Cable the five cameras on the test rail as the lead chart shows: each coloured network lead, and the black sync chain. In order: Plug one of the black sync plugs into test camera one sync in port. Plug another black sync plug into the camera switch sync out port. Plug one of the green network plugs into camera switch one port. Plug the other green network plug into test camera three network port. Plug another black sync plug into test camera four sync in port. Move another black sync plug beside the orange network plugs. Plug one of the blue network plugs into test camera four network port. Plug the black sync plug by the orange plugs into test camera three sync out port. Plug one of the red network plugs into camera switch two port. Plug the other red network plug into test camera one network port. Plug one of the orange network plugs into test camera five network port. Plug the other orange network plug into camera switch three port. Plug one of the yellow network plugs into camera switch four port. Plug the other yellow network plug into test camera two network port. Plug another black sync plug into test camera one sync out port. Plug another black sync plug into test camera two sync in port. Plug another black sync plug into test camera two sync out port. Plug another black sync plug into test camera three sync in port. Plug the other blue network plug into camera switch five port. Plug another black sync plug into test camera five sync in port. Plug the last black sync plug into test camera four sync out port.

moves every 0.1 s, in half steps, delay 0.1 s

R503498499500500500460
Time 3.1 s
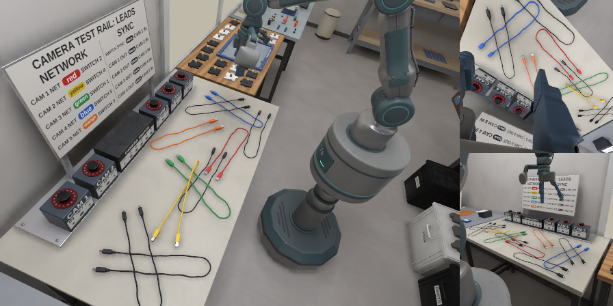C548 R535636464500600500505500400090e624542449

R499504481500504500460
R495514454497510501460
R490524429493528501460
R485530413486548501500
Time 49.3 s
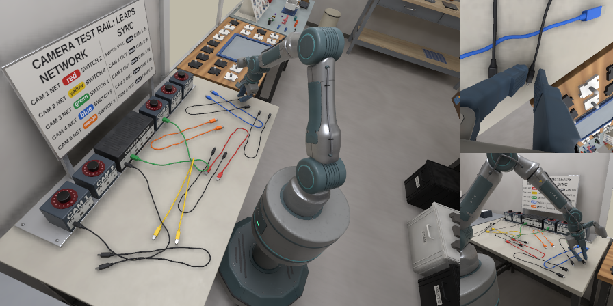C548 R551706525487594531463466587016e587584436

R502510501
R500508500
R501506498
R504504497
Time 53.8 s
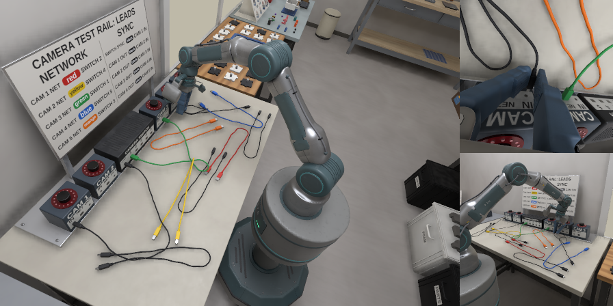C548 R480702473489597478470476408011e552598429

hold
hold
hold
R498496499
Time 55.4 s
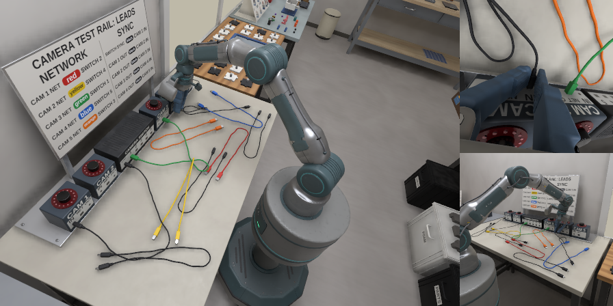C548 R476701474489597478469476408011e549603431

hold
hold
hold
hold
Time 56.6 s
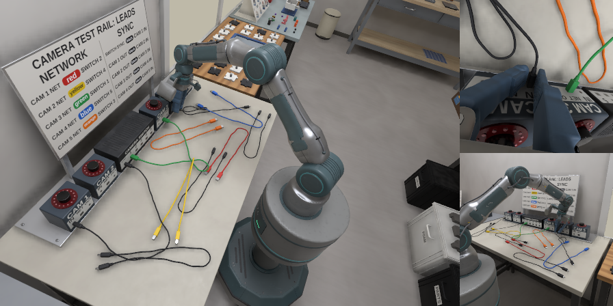C548 R475701474489597478469475408015e549602431

R529454504500510500500
R553452510498522499500
R576466522497542501500
R590482531497560501500
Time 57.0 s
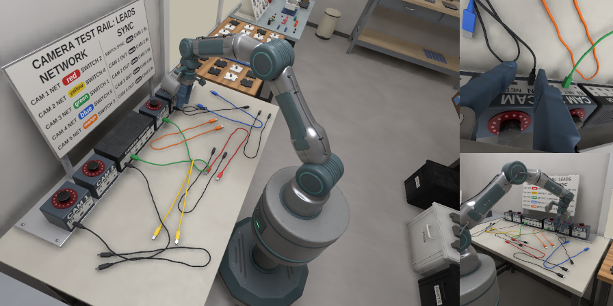C548 R481693476487597479462475411034e555596429

R590494536497566501500
R582498534497566501500
R575500530497568501500
R571498528497568501500
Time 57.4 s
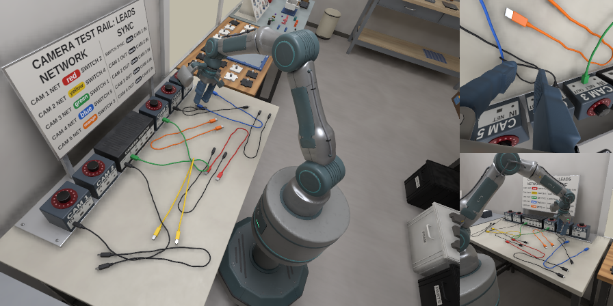C548 R499692483477596485425473439034e568586428

R569498527499568502500
R568498529500566500500
R567498528500566500500
R567498528499568502500
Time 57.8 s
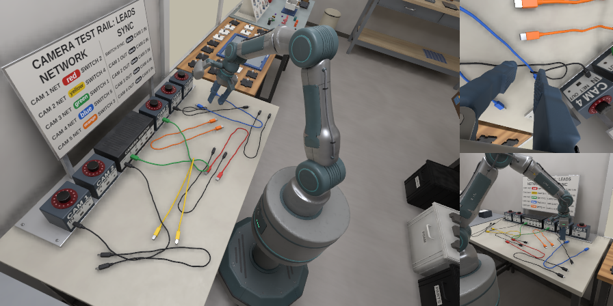C548 R514692490471596497406471485034e578579425

R568498529501568503500
R571498528501566503500
R575498530502566501500
R576500531502568501500
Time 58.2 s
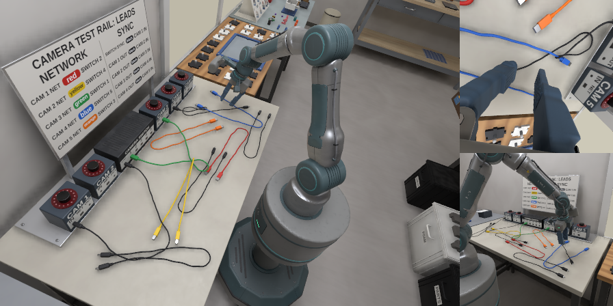C548 R529692496471595512411469534034e586575421

R582500534502568501500
R588502535502566501500
R588508535502560501500
R580518533503550499500
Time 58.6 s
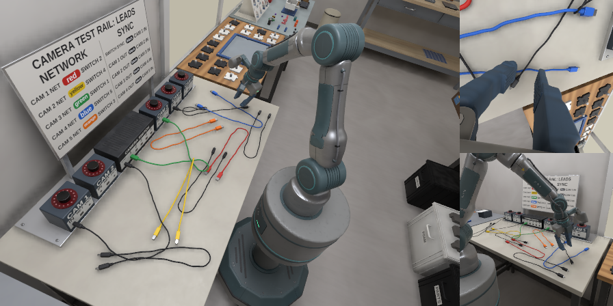C548 R547693504479594525440467573034e591573419

R557530525503534499500
R530536516501518498500
R512522507501506498500
R505506503
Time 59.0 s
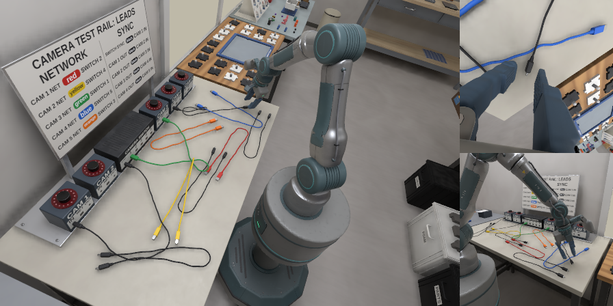C548 R559699510486594531462466586034e593575423

hold
hold
R494512499500504500482
R489526499500506500500
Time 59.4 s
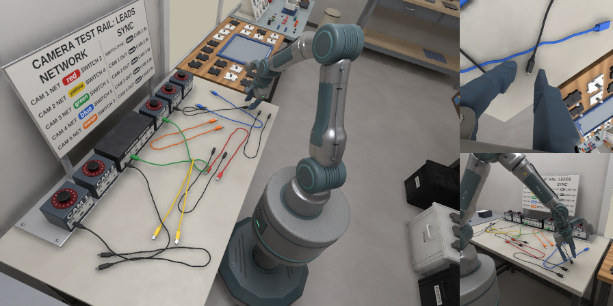C548 R559700510486594531462466586034e593575424

R488530501501506498500
R491526500
R494520499500502500500
R497514501
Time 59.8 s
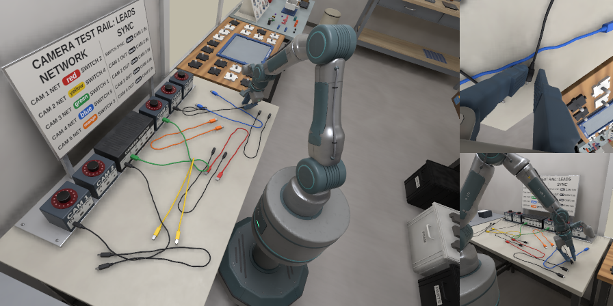C548 R557706510488594532465466587016e590578428

R501508503
R502506501
R503508499
R503510499
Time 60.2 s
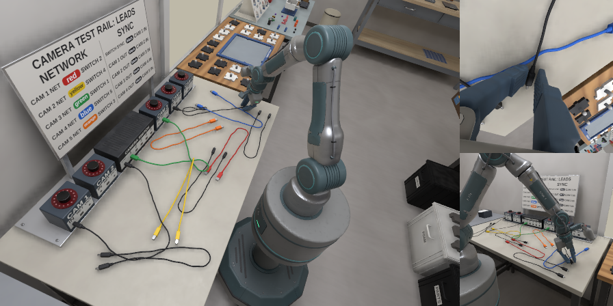C548 R556709511488594532466466588016e589579430

R503510499502500501484
hold
hold
hold
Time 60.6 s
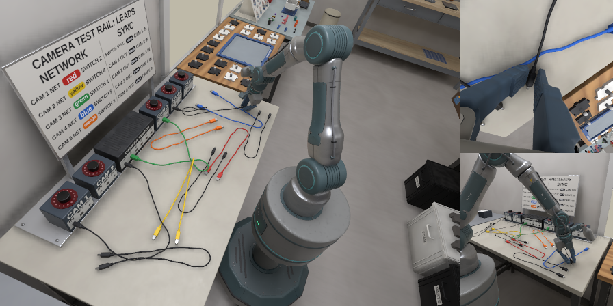C548 R556709511488594531466466588015e589579430

hold
hold
hold
hold
R501488498
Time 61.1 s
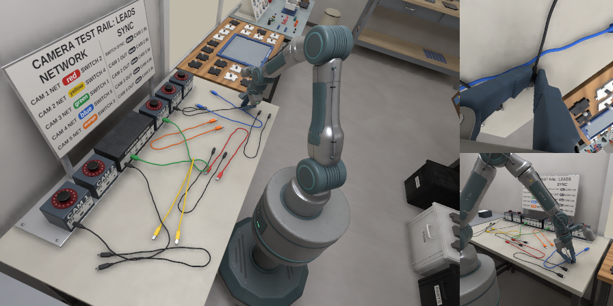C548 R556709511488594532466465587009e589579430

R502464496498498499500
R497432492500488500500
R487414486500476500500
R458420469498456499500
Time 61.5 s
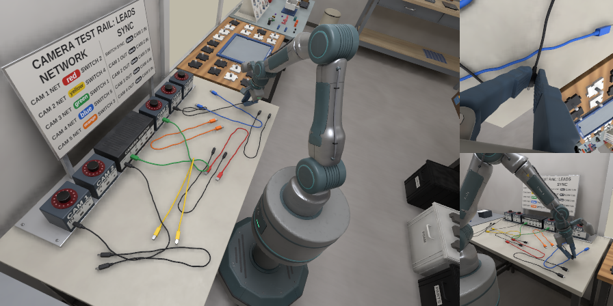C548 R555700510486594531460466585010e591576425

R429438451496438498500
R415462442498430499500
R415484442498428499500
R422496443496428498500
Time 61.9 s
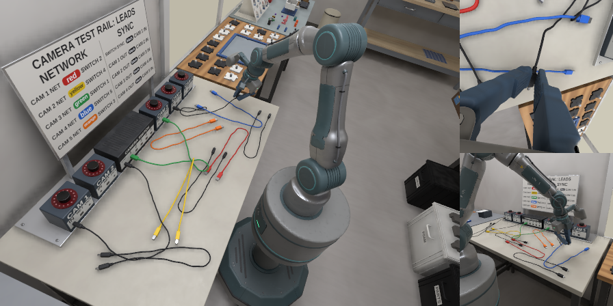C548 R540689500476595522426468559009e591572417

R425500445496426498500
R429500447498426499500
R430500448498428499500
R432498448498428499500
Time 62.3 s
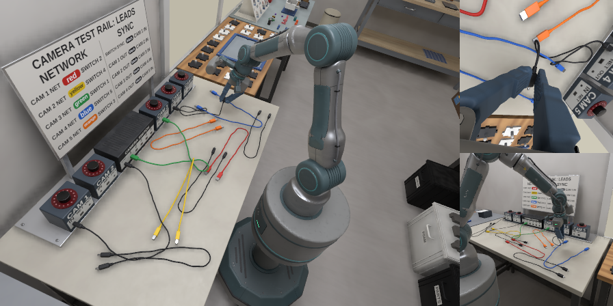C548 R524689489472596506405471512009e585574418

R432498448498428499500
R432498448498428499500
R430500448501428498500
R429498447501428498500
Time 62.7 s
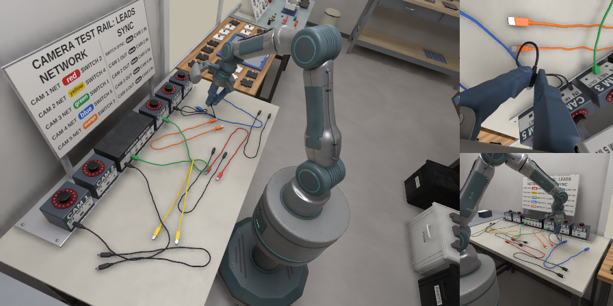C548 R509689478475596490412473460009e577577420

R426498443501430498500
R425500445500434500500
R453500464500460500500
hold
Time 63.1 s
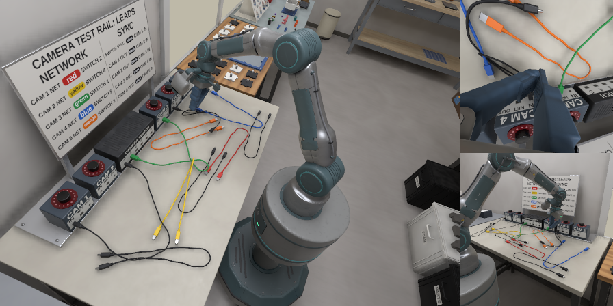C548 R492689467484597481442475422000e566583421

R504496500499500502500
hold
hold
R501498498500500500500
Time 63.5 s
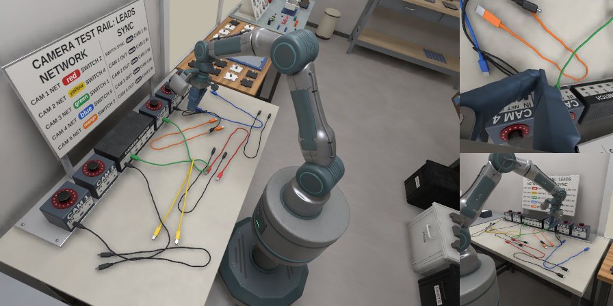C548 R492689466484597480444475421000e564584421

hold
hold
hold
hold
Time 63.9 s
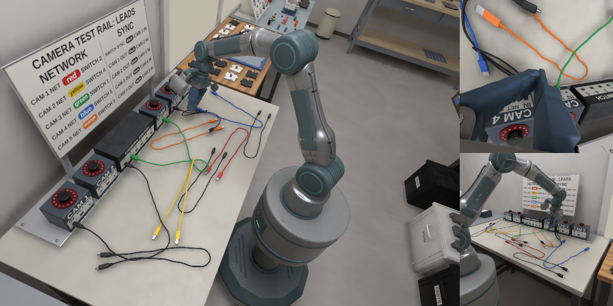C548 R492690466484597480444475421000e564584421

hold
hold
hold
hold
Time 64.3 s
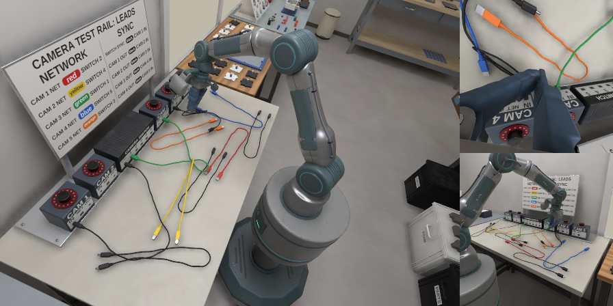C548 R492690466484597480444475421000e564584421

hold
hold
hold
hold
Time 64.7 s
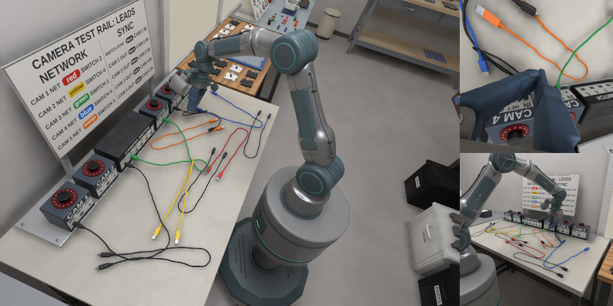C548 R492690466484597480444475421000e564584421

hold
R510500519500494500528
R515502540499484502500
R519504546496466503500
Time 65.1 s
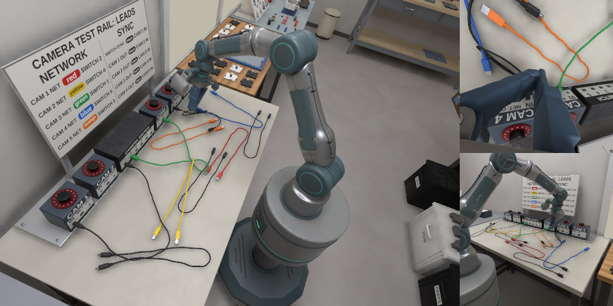C548 R493690469485597480446475419002e564585422

R519506542495450502500
R518506539493442501500
R519506537493442501500
R518506534493446501500
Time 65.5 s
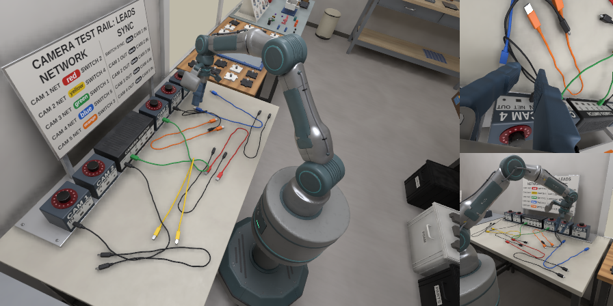C548 R497691479493595471480470407028e561593431

R519508533494454499500
R516514529496470498500
R513518523498486499500
R508512511500494500500
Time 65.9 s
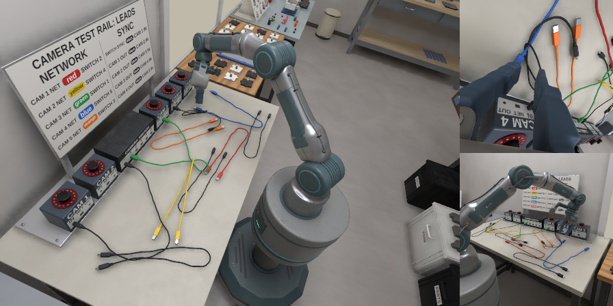C548 R500695486502594466508466406028e557602439

hold
hold
hold
R490474497
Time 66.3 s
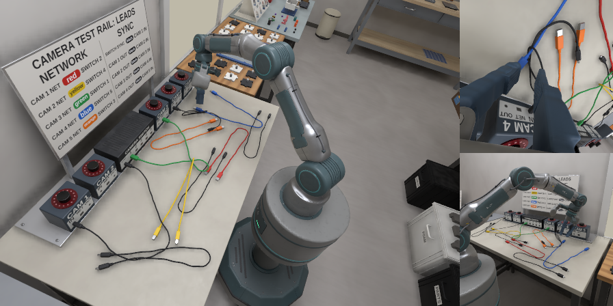C548 R501696487503594466509466407028e557604440

R479454498
R475450496
R480458494
R490474497
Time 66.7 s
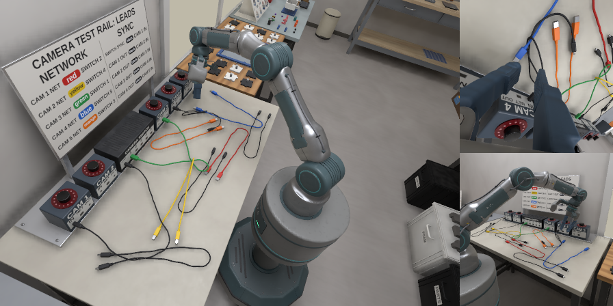C548 R496688487503594466509466406028e555604440

hold
hold
R502496496
R502496496
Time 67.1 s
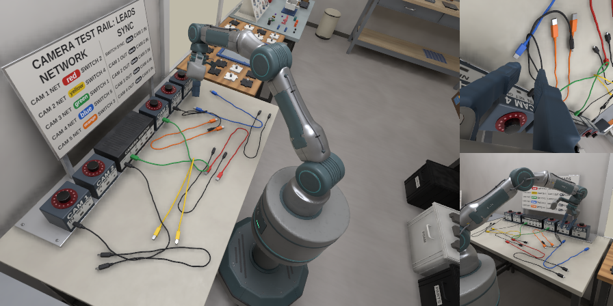C548 R495686487503594466509466406028e555604439

hold
R508504502500504500500
R516518508500510500500
R519524512500524500500
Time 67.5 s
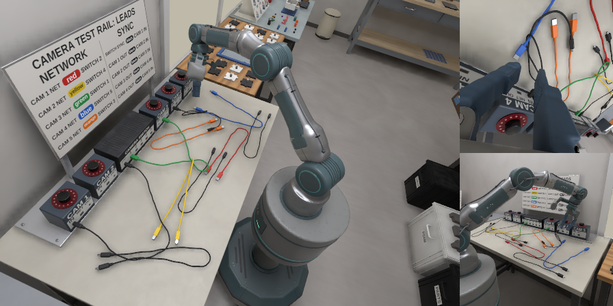C548 R496687487502594466507466406028e555604439

R514520512500542500500
R510514507500552500500
R510512507502550501500
R511514508502538501500
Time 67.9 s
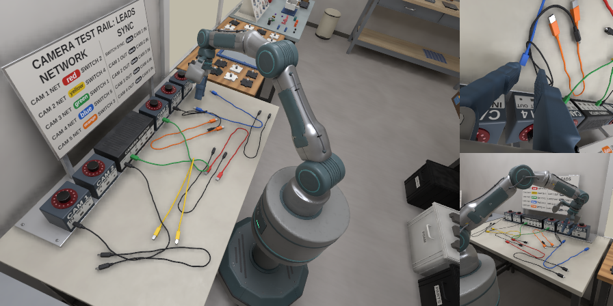C548 R498692490492594466477466409028e559602441

R515518510500522500500
R515516510500510500500
hold
R503498499
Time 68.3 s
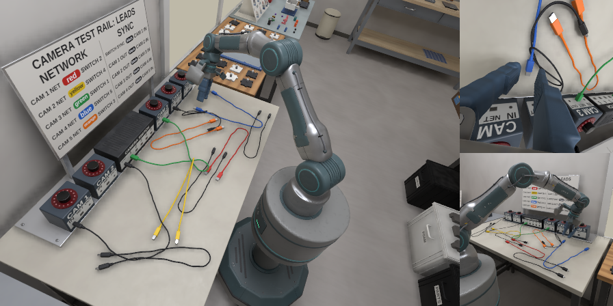C548 R501696492487594468464466413028e562600441

R501496498502500501500
R501498498
hold
R503508495500498500491
